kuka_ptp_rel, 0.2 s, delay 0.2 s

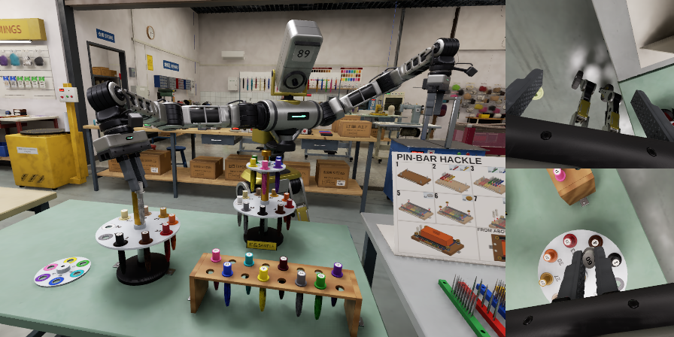R joints 98 93 -82 55 -80 96 110, 321 -673 273, 29 20 -94, 56 -83 0, 13. L joints 130 40 -109 68 -65 108 -139, 489 290 440, 1 0 -100, 23 -97 0, 110. Torso joints 410. Base. Camera 966 -772 477, -81 52 -26, 54 84 2

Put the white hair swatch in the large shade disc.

R: PTP_REL {A1 -1.12, A2 0.81, A3 1.52, A4 -8.58, A5 -1.77, A6 1.52, A7 -9.39}
R: GRIP(12.3)
